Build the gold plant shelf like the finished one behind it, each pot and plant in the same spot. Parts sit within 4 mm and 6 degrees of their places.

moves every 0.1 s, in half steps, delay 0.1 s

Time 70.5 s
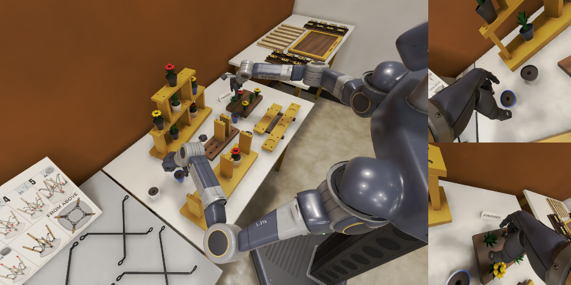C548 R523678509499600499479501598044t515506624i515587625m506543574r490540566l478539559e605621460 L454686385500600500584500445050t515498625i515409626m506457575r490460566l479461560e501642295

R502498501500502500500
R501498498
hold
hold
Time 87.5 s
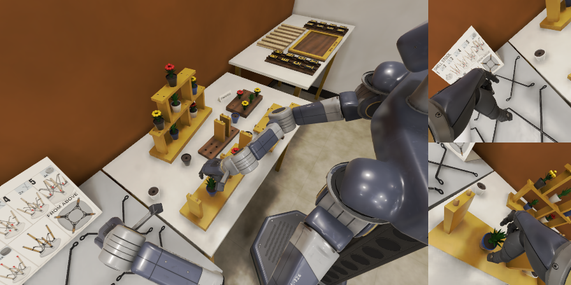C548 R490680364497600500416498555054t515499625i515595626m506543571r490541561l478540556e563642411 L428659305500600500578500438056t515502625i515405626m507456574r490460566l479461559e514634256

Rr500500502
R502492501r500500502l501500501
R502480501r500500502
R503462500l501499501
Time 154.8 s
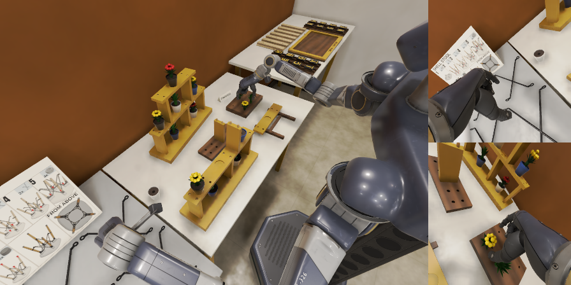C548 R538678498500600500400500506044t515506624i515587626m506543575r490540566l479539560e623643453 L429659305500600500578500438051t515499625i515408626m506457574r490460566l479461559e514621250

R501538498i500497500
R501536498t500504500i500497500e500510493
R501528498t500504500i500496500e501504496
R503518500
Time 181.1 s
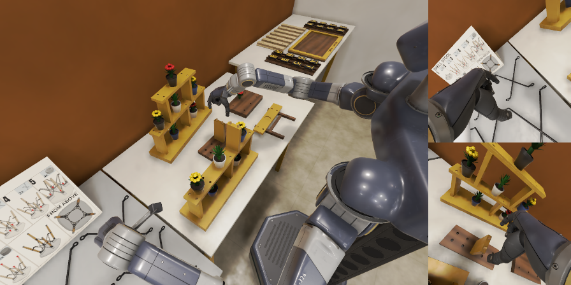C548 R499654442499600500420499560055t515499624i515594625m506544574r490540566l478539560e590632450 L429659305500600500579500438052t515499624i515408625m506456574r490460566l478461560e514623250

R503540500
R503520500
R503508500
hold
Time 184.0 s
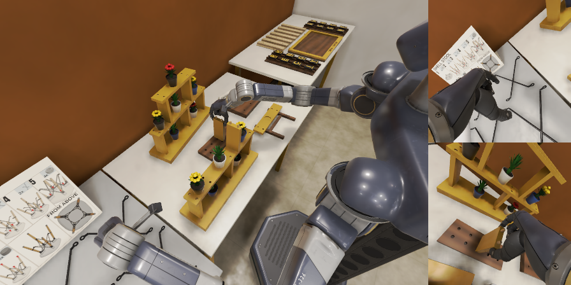C548 R499667442500600500421500562034t515513624i516580626m507544564r491541558l479540552e593640447 L428659305500600500579500438052t515499624i515408625m506456574r490460566l478461560e514623250

R460436464500498500500
R441442449e423448479
R436446436r500501499l500501499e420446469
R442446431500498500500e426450461
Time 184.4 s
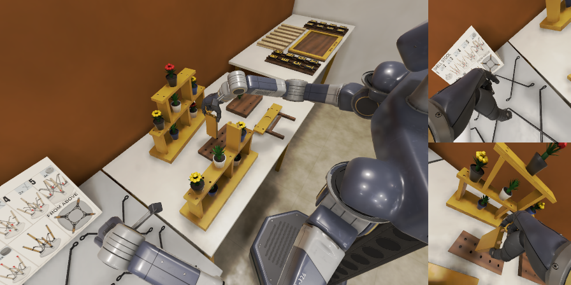C548 R489654433500600500421500561034t515513624i516580626m507545563r490541557l478540552e582631445 L428659305500600500579500438052t515499624i515408625m506456574r490460566l478461560e514623250

R456446423e434456457
R468446417e441458455
R478448410500498503500
R487450409
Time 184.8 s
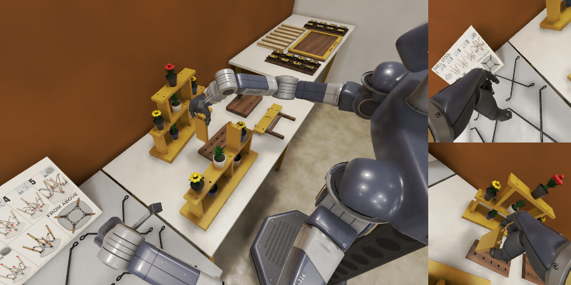C548 R479643415500600500420500560034t515513624i516580626m507545562r490542556l478541551e567621436 L428659305500600500579500438052t515499624i515408625m506456574r490460566l478461560e514623250

R493452407500498500500
R499452406
R505454405500498500500
R510456405e470462447
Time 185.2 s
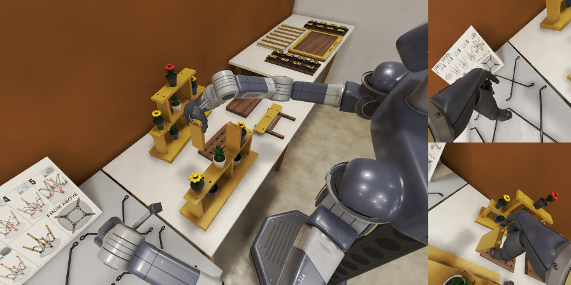C548 R477633394500600500419500559034t515513624i516580626m507545562r490542556l478541551e557614425 L428659305500600500579500438052t515499624i515408625m506456574r490460566l478461560e514623250

R519458403500498500500e473466444
R525460405e477472442
R529462406
R529466409500498500500
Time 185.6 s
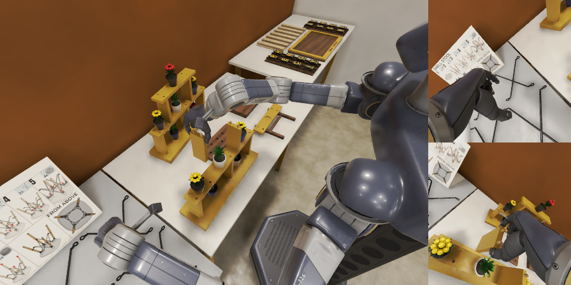C548 R481624373500600500419500558034t515513624i516580626m507545562r490542556l478541551e551607412 L428659305500600500579500438052t515499624i515408625m506456574r490460566l478461560e514623250

R524484425
R519504446
R511516473
R505520494
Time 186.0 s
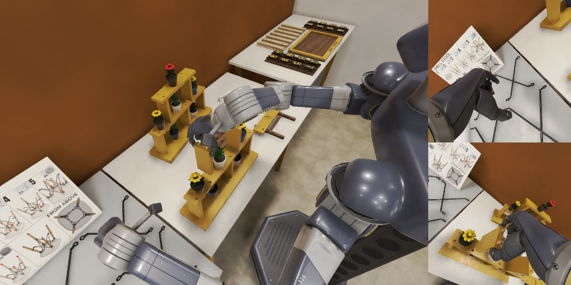C548 R485622358500600501418500557034t515513624i516580626m507545562r490542556l478541551e548604401 L428659305500600500579500438052t515499624i515408625m506456574r490460566l478461560e514623250

R503514502
hold
hold
hold
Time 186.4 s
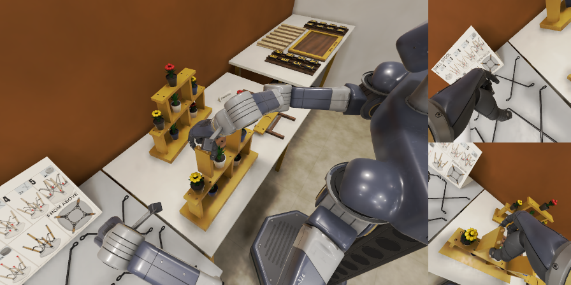C548 R485625358500600500418500558034t515513624i516580626m507545562r490542556l478541551e548606401 L428659305500600500579500438052t515499624i515408625m506456574r490460566l478461560e514623250

R506506499499500502500
R507516498
R506520499499500502500
R504518501
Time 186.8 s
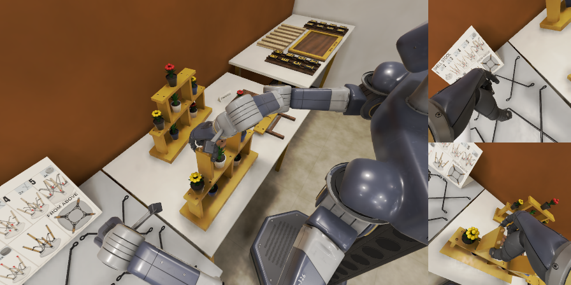C548 R486627358500600500418500557034t515513624i516580626m507545562r490542556l478541551e549608402 L428659305500600500579500438052t515499624i515408625m506456574r490460566l478461560e514623250

R503512500
R503508500
hold
hold
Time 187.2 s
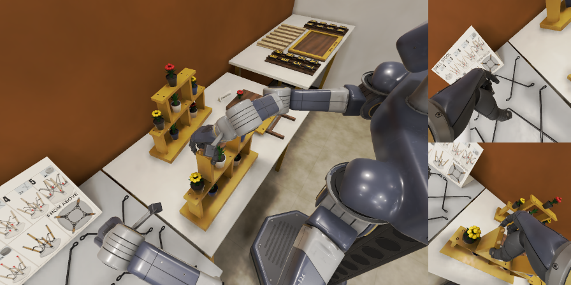C548 R486630358499600500418500558034t515513624i516580626m507545562r490542556l478541551e549610402 L428659305500600500579500438052t515499624i515408625m506456574r490460566l478461560e514623250

Rt503520497i501480496r500501500
hold
hold
R504500501
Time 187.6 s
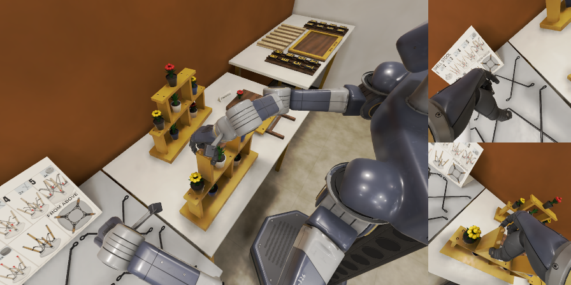C548 R486630358499600500418500557034t517512625i515580625m507545562r490543556l478541551e549610402 L428659305500600500579500438052t515499624i515408625m506456574r490460566l478461560e514623250

R504502501t500520497i502481497
R504504501
R503504500e502500504
R503506500e500496503
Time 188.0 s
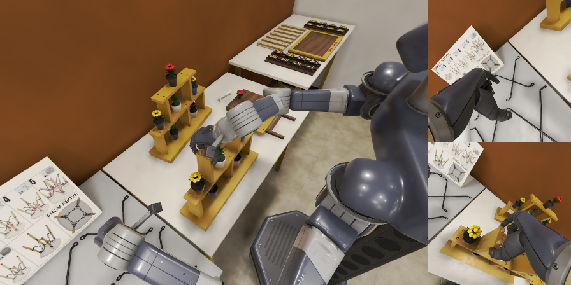C548 R486631358499600500418500557034t516512625i515580625m507545562r490543556l478541551e549611402 L428659305500600500579500438052t515499624i515408625m506456574r490460566l478461560e514623250

R503506502
R503506502
R504510501
R503514500
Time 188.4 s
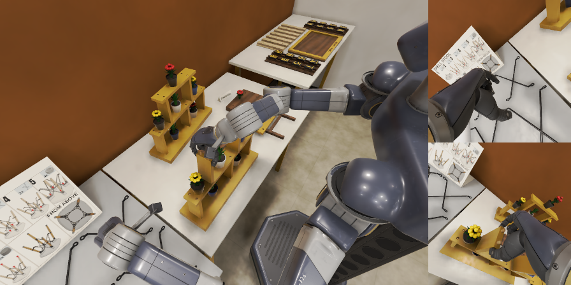C548 R486632358499600500418499557034t516512624i515580625m507545562r490543556l478541551e549610403 L429659305500600500579500438052t515499624i515408625m506456574r490460566l478461560e514623250

R502498501500500500500
hold
Rt500520497
hold
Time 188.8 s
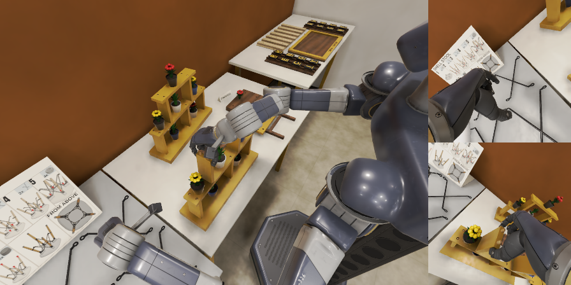C548 R486632358499600500418499557034t516513624i515580625m507545562r490543556l478541551e549611403 L428659305500600500579500438052t515499624i515408625m506456574r490460566l478461560e514623250

hold
hold
R504500501
R503504500503500500500
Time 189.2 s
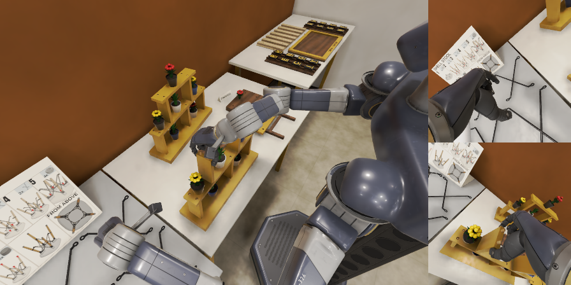C548 R486632358499600500418499557034t515513624i515580625m507545562r490543556l478541551e549611403 L428659305500600500579500438052t515499624i515408625m506456574r490460566l478461560e514623250

R503506500
R504504498
R504504501500498500500
R504506501
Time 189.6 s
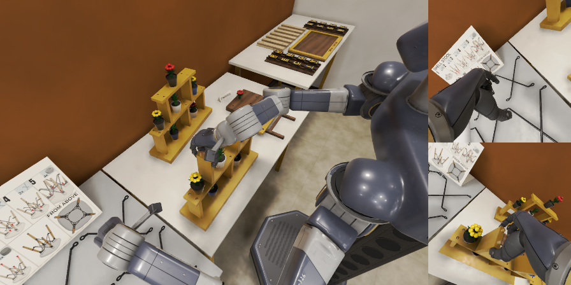C548 R486633357499600501418499557034t515513624i515580625m507545562r490543556l478541551e549611403 L428659305500600500579500438052t515499624i515408625m506456574r490460566l478461560e514623250

R503506500
R503504500
hold
hold
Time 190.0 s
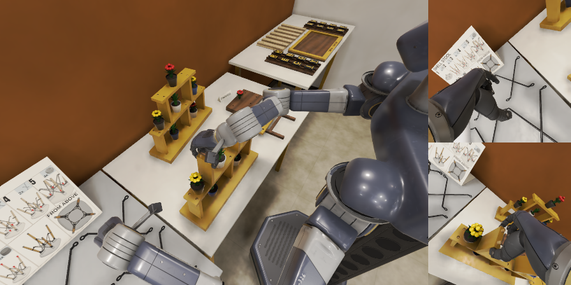C548 R486635358499600501418499557034t515513624i515580625m507545562r490543556l478541551e549612403 L428659305500600500579500438052t515499624i515408625m506456574r490460566l478461560e514623250

Rt500515498i501485498 Lt500503500i500497500
Rt500505500i500495500
Rt500499500i500501500 Lt500502500
Rt500498500i500502500
Rt500497500i500503500
Rt500496500i500504500
Rt500489500i500511500m500499505r500499502l500500503
Rt500489500i500511500m500499506r500498506l500499503
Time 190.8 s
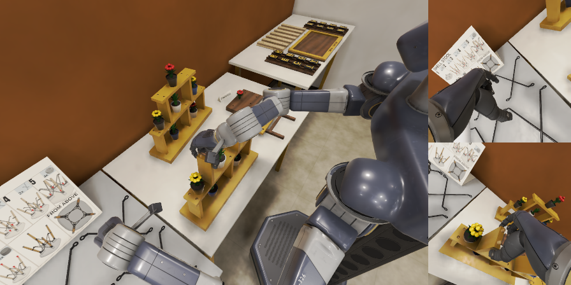C548 R486635357499600501418499557042t515508625i515585625m507545563r490543556l478541551e549612403 L428659305500600500579500438056t515502624i515405625m506456574r490460566l478461560e514623250

Rm500500506r500499504l501498506
Rm500500506l500499504
Ri500501500m500500505r500500502l500500503
Rm500499504l500500502
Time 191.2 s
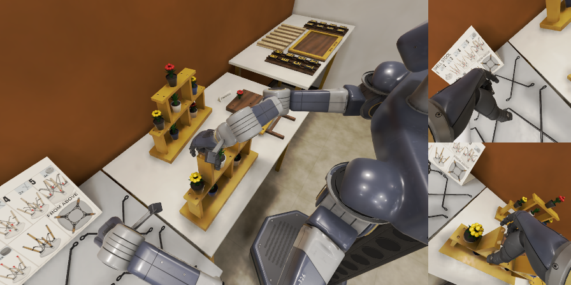C548 R486635357499600501418499557056t515498624i515595626m507544571r490541561l478540557e549612403 L428659305500600500579500438056t515502624i515405625m506456574r490460566l478461560e514623250

R502494501r500500502
R502482501r500500502
R504468501r500500502l501500501 L504498505
R504446501r500500502 L508498526
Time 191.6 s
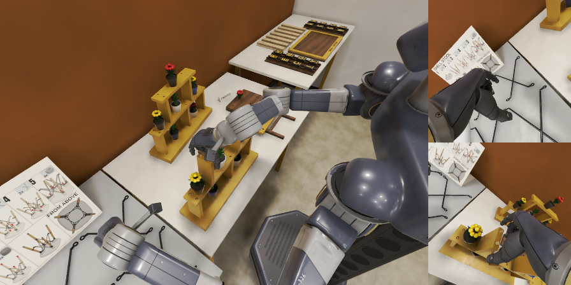C548 R486632358499600501418499557056t515498624i515595625m507543574r490541564l478540558e549611403 L428659305500600500579500438056t515502624i515405625m506456574r490460566l478461560e514623250

R504428508 L513496553501500498500
R506432538499500502500r500499501l500500501 L516496581
R508450572496500502500r500499501e511480554 L519496600503498500500e470496532
R509488597495500504500e522508580 L522496613504498498500e465492539
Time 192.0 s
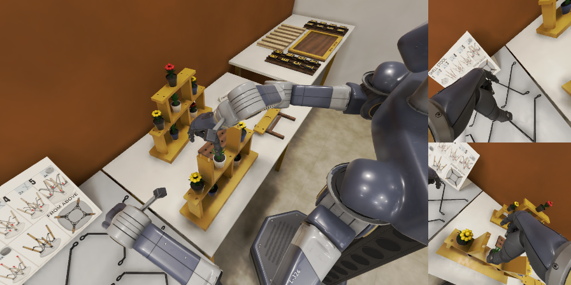C548 R487619363499600500418499557056t515498624i515595625m507543574r490541565l479539559e549605404 L431659318501600501579500438056t515502624i515405625m506456574r490460566l478461560e511623254

R510520609495500504500e532534590 L521494614504500498500e462492546
R510536611495500504500e540546589 L520496611504500498500e461494554
R510536611495500504500e547546584 L522496610504498498500e463494558
R512534610495500504500e553546576 L526496608504498498500e465494562
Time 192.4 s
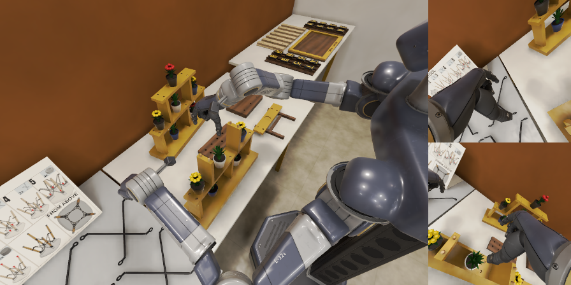C548 R488623386496600496418499557056t515498624i515595625m507543574r490540566l479539560e555610422 L435658343503600504579500439056t515502624i515405625m506456574r490460566l478461560e503621263

R514534609495500504500e558546569 L528496608e467494566
R517536609495500504500e564544564 L535496605504500498500e470494565
R522538610495500504500e567546557 L544496604504498498500e476494565
R530538606494500505500e572548550 L553494599504498498500e480496563
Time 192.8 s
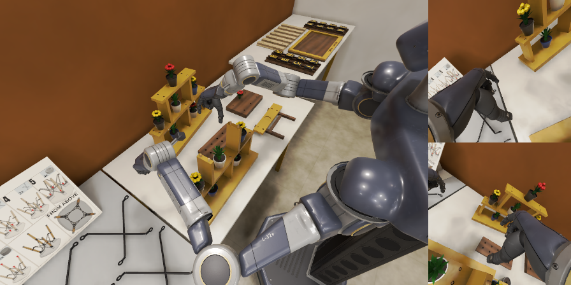C548 R490631410493599492418499557056t515498624i515595625m507543574r490540566l479539560e568620438 L441658367505600506580500440056t515502624i515405625m506456574r490460566l478461560e496620277

R539540603494500505500e577548544 L561494595504500498500e483498562
R547540599495500504500e583548536 L566496591504500498500e484498563
R554540597495500504500e585548527 L569496588504498498500e488498564
R559540593494500505500e587550519 L573498586504498498500e492498567
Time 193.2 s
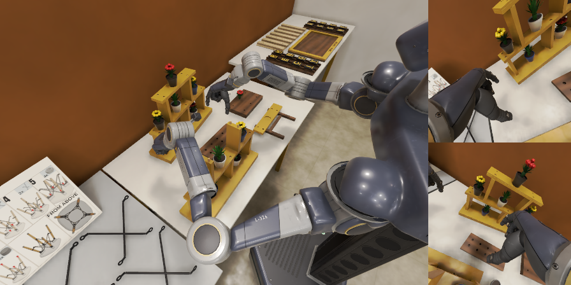C548 R499640433490599487418499557056t515498624i515595625m507543574r490540566l479539560e586630448 L454657388506599509580500440056t515502624i515405625m506456574r490460566l478461560e492619290

R562542590494500505500e585548510 L574498584504500498500e496498570
R563542589495500504500e580542504 L574496584504500498500e498496574
R563540589493500502500e575538497 L571496585502498497500e503496578
R563540589492500504500e569534492 L572496583502498497500e508496582
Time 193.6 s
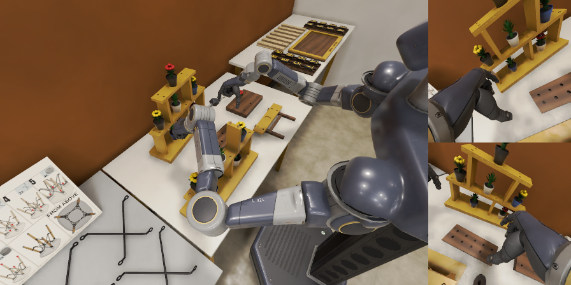C548 R512649453487598482418499557056t515498624i515595625m507543574r490540566l479539560e605641451 L470657407508599512581500441056t515502624i515405625m506456574r490460566l478461560e491618304

R566542588494500505500e564530489 L575496583504500498500e512494580
R569542584495500504500e559528485 L580496576504500498500e517496576
R572540580495502504500e552522485 L585496570504498498500e521496574
R577538574495500504500 L590496564504498498500e525498572
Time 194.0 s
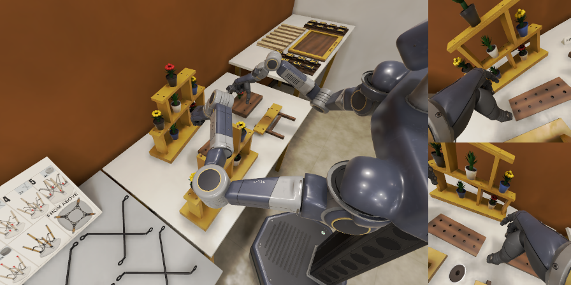C548 R526659472484596477418500557056t515498624i515595625m507543574r490540566l479539560e620648449 L487656425510599514581500442056t515502624i515405625m506456574r490460566l478461560e494617322

R584540567495500504500 L593498559504500498500e529500570
R591538559495500504500 L597496551504500498500e531500564
R595536553495500504500 L602496545504498498500e534494564
R599536548495500504500 L603496544504498498500e538494562
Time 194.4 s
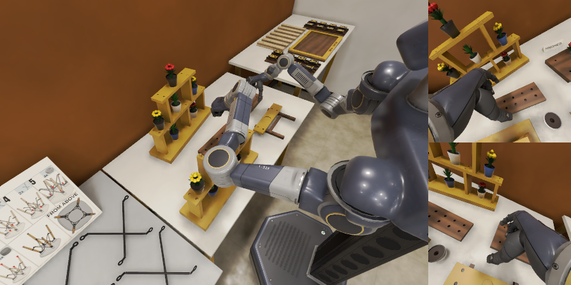C548 R545668487481594473418500557056t515498624i515595625m507543574r490540566l479539560e631653444 L508656438511598516582500442056t515502624i515405625m506456574r490460566l478461560e500616337

R600536544495500504500 L602498541504500498500e542498560
R601536542495500504500 L602498541504500498500e550498563
R600534544496500502500 L604498539502500497500e554494561
R600534544496500502500 L601506540502500497500
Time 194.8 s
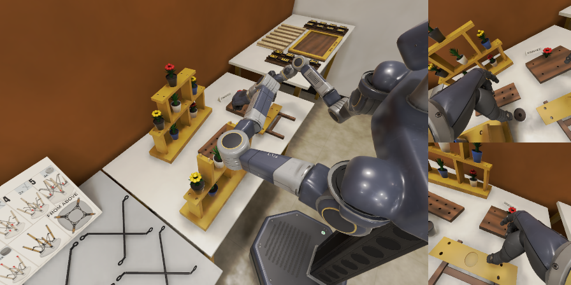C548 R567676497478592469418499557056t515498624i515595625m507543574r490540566l479539560e640655439 L531656448513597519582500443056t515502624i515405625m506456574r490460566l478461560e509615351

R597536541495500504500 L596520536504498498500
R578538532496500502500 L581548529
R553540520497498500500 L560574523
R525536509 L534596511501500498500e536538512
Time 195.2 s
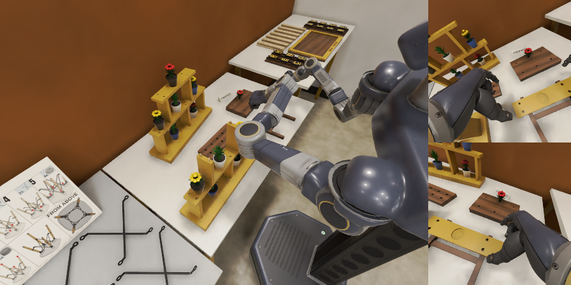C548 R586685506476591466418500557056t515498624i515595625m507543574r490540566l479539560e645654439 L550663456514597521583500444056t515502624i515405625m506456574r490460566l478461560e522617362

R509528502 L513602503e523542500
R501514498 L504590498e518540496
L502572497e515532497
R500498497 L501550496e511520499
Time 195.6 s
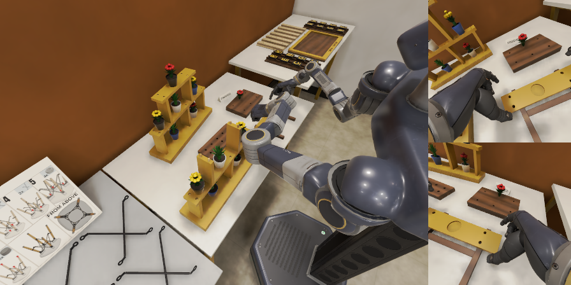C548 R588690507476591465417500556056t515498624i515595625m507543574r490540566l479539560e644654439 L553684458515597521583500444056t515502624i515405625m506456574r490460566l478461560e529626363

L500530497
L500512497
hold
L500498497
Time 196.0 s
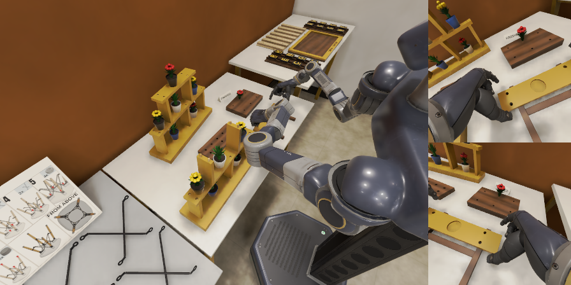C548 R588690507476591465417500556056t515498624i515595625m507543574r490540566l479539560e644654439 L553690457515597521583500444056t515502624i515405625m506456574r490460566l478461560e530629363

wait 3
L501498496
R499496494 L499498494
hold
hold
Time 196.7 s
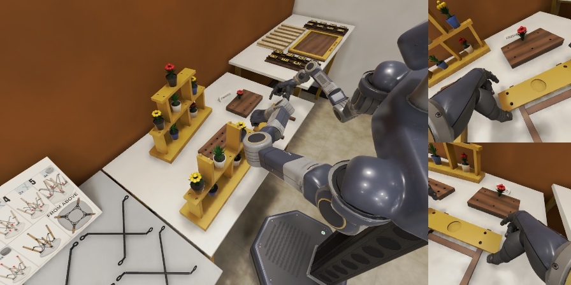C548 R588690506476591465417500556056t515498624i515595625m507543574r490540566l479539560e644654438 L553690457515597521583500444056t515502624i515405625m506456574r490460566l478461560e530629362

hold
R498514499t500504500i500496500 L501514496t500496500i500505500
R497530498500502500500 L502530494t500495500i500506500
R497536498t500504500i500496500 L504536495i500506500
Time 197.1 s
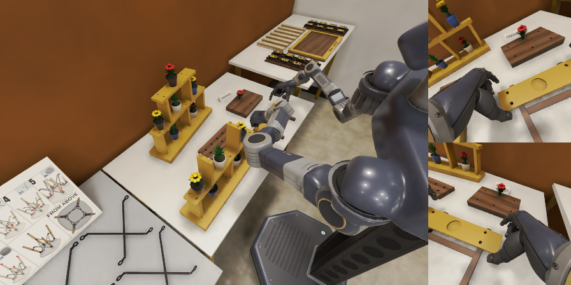C548 R588692506476591465418500557053t515500625i515593626m507543574r490540566l479539560e644655438 L553692457514597521583500444052t515500625i515408625m506456574r490460566l478461560e530630362

R501534498t500504500i500496500 L502534497t500496500i500506500
R501526498t500504500i500496500 L500526497t500496500i500506500
R500516497t500504500i500496500 L500516497t500496500i500506500
R500506497t500504500i500496500 L500506497t500496500i500506500
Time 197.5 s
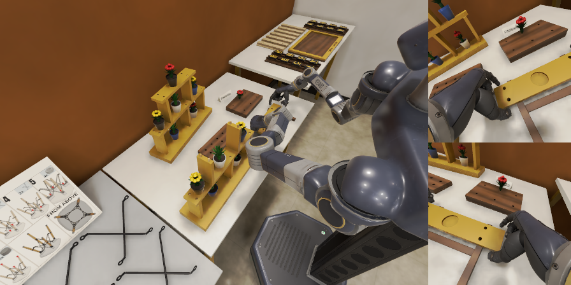C548 R587699506476591465418500557046t515505625i515588625m507543574r490540566l479539560e643656437 L553699457514597521583500444043t515495624i515416625m506456574r490460566l478461560e532633362

Rt500504500i500495500 Lt500496500i500505500
Rt500504500i500496500 Lt500496500i500505500
Rt500504500i500495500 Lt500496500i500505500
Ri500495500 Lt500498500i500503500
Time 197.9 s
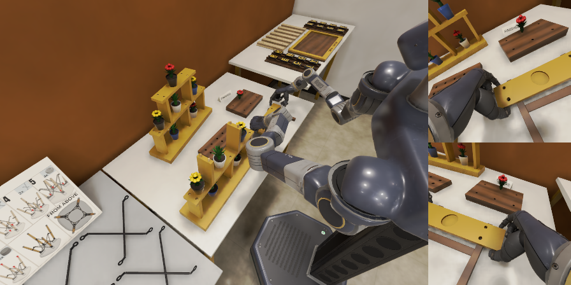C548 R587700506476591465418500557039t515509625i515583625m507543574r490540566l479539560e642656437 L553700457514597521583500444038t515491624i515421625m506456574r490460566l478461560e532634362

Rt500504500i500495500 Lt500493500i501507500m500500498r500500498l501499498
Rt500501500i500498500 Lt500489500i501511499m500500497r500500497
Rt500506500i500494500m500500499r500500499l500500499 Lm500500497l501499497
Rt501511499i501490499m500500497r500500497l501500497 Lt501487499i501512498m500500497r500500497
Rt501512499i501489499 Lm500500497r500500497l500500498
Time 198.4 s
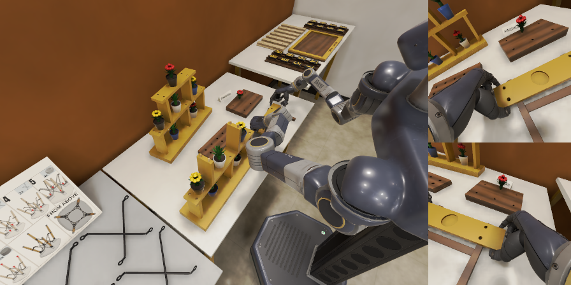C548 R587700506476591465418500557037t515510625i515580626m507543574r490540566l479539560e642656437 L553700457514597521583500444036t515490625i515422626m506456572r490460564l479461558e532634362

R500494497t501513499i501488498m500500497r500500497 L501496498m500500497l500500498
R500482497i501487498m500500497r500500497l500500498 L501482498m500500497r500500497l500500498
R501466498m500500497l500500498 L500464497
R502442497m500500497r500500497l500500498e513486510 L501442496m500500497r500499497l500499498e483474502
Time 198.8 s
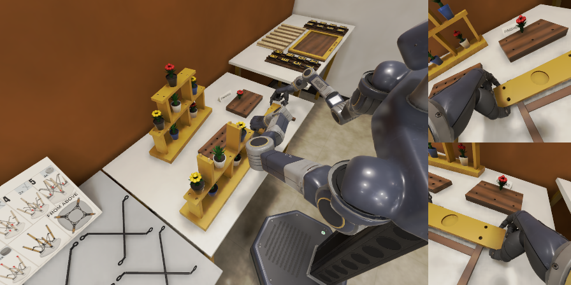C548 R587698506476591465418500557035t515511624i515579625m507543570r490540562l479540556e643656437 L553698457514597521583500444036t515490625i515422625m506456567r490460560l479460555e532633362

R501422496i501488499m500500497r500500497l500501498e516482512 L501424496e481466505
R500408497e514478518 L500410497t500488499m500500497r500499498l500499498e481462505
R500402497m500500497r500501498l500501498e511474521 L500404497e482458507
R501400498e509468525 L500400497e487456507
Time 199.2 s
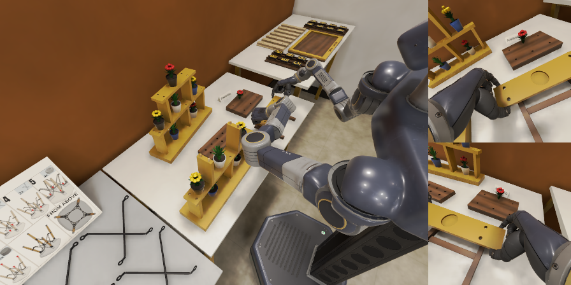C548 R587683506476591465418500557035t515511625i515579625m507543566r490540559l479540554e646653439 L553683457514597521583500444036t515490625i515422625m506456564r490459557l478459553e528627362

R501400498e508464526 L501400498m500499499r499499499l500499499e490456507
R501398498m500501499r499501499l500501498e508462529 L502400497e495454506
R501398496e505458529 L501400496e494454508
R501400496e502454530 L500400497e497452508
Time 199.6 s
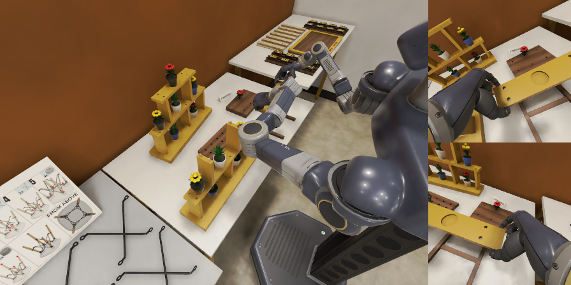C548 R588664507476591466418500557035t515511625i515579626m507543564r490541557l478541552e648646445 L553664457515597521583500444036t515490625i515422625m506455563r490458556l478458551e525617364

R500400497m500501499r500501499e501450531 L500400497e501450508
R500400497e498448532 L501400496e504452508
R498400493e495448529 L496402492e502452504
R487406480e495454524 L486406479e489456494
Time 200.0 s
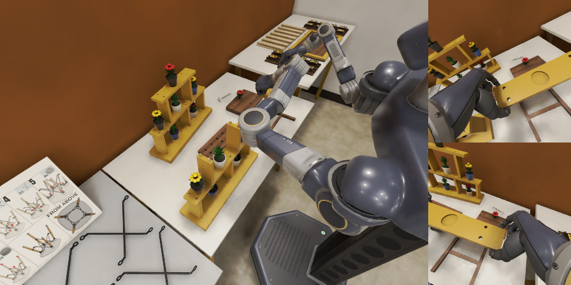C548 R587640506476591465418500557036t515511625i515579626m507545563r490542556l478542551e648635451 L553640456515597521583500444036t515490625i515422625m506455563r490458556l478458551e525606365

R475416463e494464518 L474416465e475462483
R459436446e490484510 L459438446e454478467
R447458431e486504505 L445460430e438494455
R440480424e486518499 L440482424e434506444
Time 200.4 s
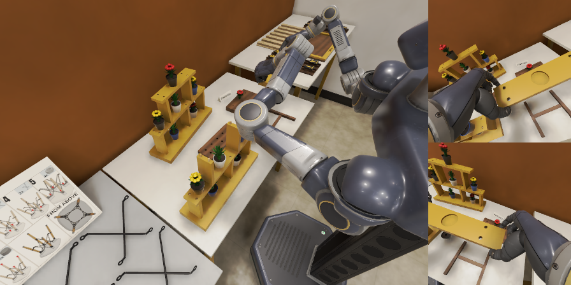C548 R582622499476591466418500557036t515511625i515579626m507545562r490542556l478542551e647628455 L548622449514597521583500444036t515490625i515422625m506455563r490458556l478458551e519598362

R440494421e482522497 L438494423500502500500e436512436
R441498422e480522497 L440498421e440516431
R440498421e478518499 L440498421500500500500e446518429
R440498421e474514501 L440498421e450518427
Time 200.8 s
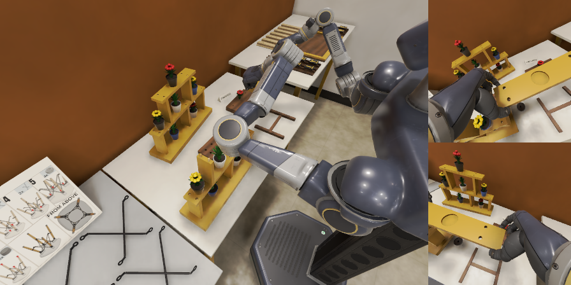C548 R569620483476591466418500557036t515511625i515579626m507545562r490542556l478542551e643632455 L534620433515597522582500443036t515490625i515422625m506455563r490458556l478458551e505600348

R440498421e469508504 L440500421e456518423
R440500421e468506506 L440500421e461520420
R440498421e464502508 L440500421e468520417
R440498421e458498508 L438498423e473522414
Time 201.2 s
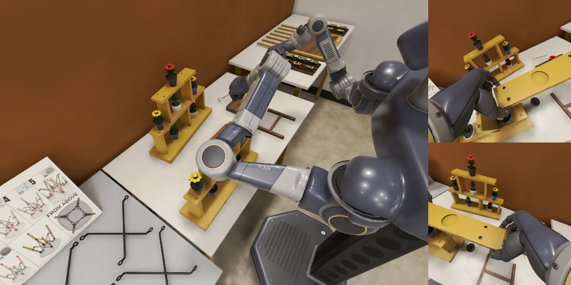C548 R555620466476591466418500557036t515511625i515579626m507545562r490542556l478542551e637634456 L521620416515596522582500443036t515490625i515422625m506455563r490458556l478458551e495604330

R440498421e454494510 L438498423e480522414
R440498421e451490511 L440498421e486524413
R440498421e446486509 L440498421e489524413
R440496421e441484508 L440500421e496526414
